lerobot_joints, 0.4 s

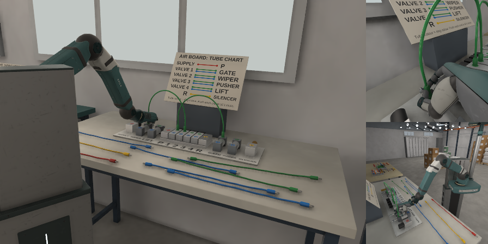R joints 69 53 98 -33 66, 349 -645 59, 73 -36 -58, -43 -90 1, 1, tips 20 35 105, 18 57 108, 7 45 63. Torso joints 648. Base. Camera -895 118 502, 74 -60 -29, -62 -78 4
{"j1.pos": 68.8, "j2.pos": 52.8, "j3.pos": 97.9, "j4.pos": -33.4, "j5.pos": 66.1, "grip.pos": 1, "thumb_x.pos": 19.8, "thumb_y.pos": 35.2, "thumb_z.pos": 104.8, "index_x.pos": 18.4, "index_y.pos": 57.1, "index_z.pos": 107.8, "middle_x.pos": 6.7, "middle_y.pos": 45.1, "middle_z.pos": 62.9, "t1.pos": 648.1, "forward.pos": 0.0, "left.pos": 0.0, "turn_left.pos": 0.0}

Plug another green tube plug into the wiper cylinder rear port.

{"j1.pos": 68.8, "j2.pos": 54.4, "j3.pos": 97.1, "j4.pos": -33.6, "j5.pos": 66.2, "grip.pos": 0, "thumb_x.pos": 20.4, "thumb_y.pos": 51.5, "thumb_z.pos": 96.5, "index_x.pos": 22.7, "index_y.pos": 40.1, "index_z.pos": 97.0, "middle_x.pos": 6.8, "middle_y.pos": 45.1, "middle_z.pos": 63.0, "t1.pos": 647.4, "forward.pos": 0.1, "left.pos": 0.0, "turn_left.pos": 0.0}
